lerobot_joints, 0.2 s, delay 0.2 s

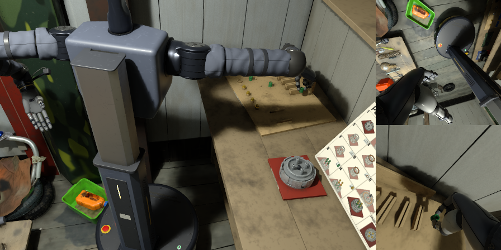R joints 74 70 -98 73 -129 64 -84, 519 -634 873, 0 0 -100, 26 -97 0, 5, tips 15 32 124, 16 60 126, 6 44 66, -10 41 58, -21 40 53. L joints 75 122 -126 118 105 -81 37, 11 376 912, -63 -77 -9, -1 -11 99, 96, tips 15 12 123, 21 -106 124, 4 -106 125, -13 -107 122, -28 -104 102. Torso joints 732. Base. Camera -802 -437 1798, 70 19 -69, 25 -97 -1
{"right_j1.pos": 73.6, "right_j2.pos": 70.4, "right_j3.pos": -98.1, "right_j4.pos": 72.8, "right_j5.pos": -129.4, "right_j6.pos": 63.6, "right_j7.pos": -84.1, "right_grip.pos": 5, "right_thumb_x.pos": 14.9, "right_thumb_y.pos": 32.2, "right_thumb_z.pos": 124.2, "right_index_x.pos": 15.6, "right_index_y.pos": 60.0, "right_index_z.pos": 125.7, "right_middle_x.pos": 6.3, "right_middle_y.pos": 44.0, "right_middle_z.pos": 66.0, "right_ring_x.pos": -9.8, "right_ring_y.pos": 40.8, "right_ring_z.pos": 58.2, "right_little_x.pos": -21.5, "right_little_y.pos": 40.0, "right_little_z.pos": 53.3, "left_j1.pos": 75.3, "left_j2.pos": 122.3, "left_j3.pos": -126.2, "left_j4.pos": 118.2, "left_j5.pos": 105.5, "left_j6.pos": -81.4, "left_j7.pos": 37.1, "left_grip.pos": 100, "left_thumb_x.pos": 15.1, "left_thumb_y.pos": 12.0, "left_thumb_z.pos": 123.1, "left_index_x.pos": 21.1, "left_index_y.pos": -105.7, "left_index_z.pos": 124.2, "left_middle_x.pos": 4.0, "left_middle_y.pos": -106.2, "left_middle_z.pos": 125.3, "left_ring_x.pos": -12.5, "left_ring_y.pos": -106.9, "left_ring_z.pos": 121.5, "left_little_x.pos": -28.1, "left_little_y.pos": -104.4, "left_little_z.pos": 102.2, "t1.pos": 732.0, "forward.pos": 0.0, "left.pos": 0.0, "turn_left.pos": 0.0}

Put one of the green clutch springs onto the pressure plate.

{"right_j1.pos": 73.6, "right_j2.pos": 71.3, "right_j3.pos": -98.0, "right_j4.pos": 74.3, "right_j5.pos": -129.6, "right_j6.pos": 64.5, "right_j7.pos": -82.9, "right_grip.pos": 0, "right_thumb_x.pos": 15.8, "right_thumb_y.pos": 37.2, "right_thumb_z.pos": 123.2, "right_index_x.pos": 16.7, "right_index_y.pos": 54.8, "right_index_z.pos": 124.5, "right_middle_x.pos": 6.4, "right_middle_y.pos": 44.0, "right_middle_z.pos": 66.2, "right_ring_x.pos": -9.8, "right_ring_y.pos": 42.2, "right_ring_z.pos": 58.9, "right_little_x.pos": -21.6, "right_little_y.pos": 40.6, "right_little_z.pos": 53.7, "left_j1.pos": 75.3, "left_j2.pos": 122.4, "left_j3.pos": -126.2, "left_j4.pos": 118.2, "left_j5.pos": 105.5, "left_j6.pos": -81.3, "left_j7.pos": 37.0, "left_grip.pos": 100, "left_thumb_x.pos": 15.1, "left_thumb_y.pos": 12.0, "left_thumb_z.pos": 123.1, "left_index_x.pos": 21.1, "left_index_y.pos": -105.7, "left_index_z.pos": 124.2, "left_middle_x.pos": 4.0, "left_middle_y.pos": -106.2, "left_middle_z.pos": 125.3, "left_ring_x.pos": -12.5, "left_ring_y.pos": -106.9, "left_ring_z.pos": 121.5, "left_little_x.pos": -28.1, "left_little_y.pos": -104.4, "left_little_z.pos": 102.2, "t1.pos": 732.0, "forward.pos": 0.1, "left.pos": 0.0, "turn_left.pos": 0.0}
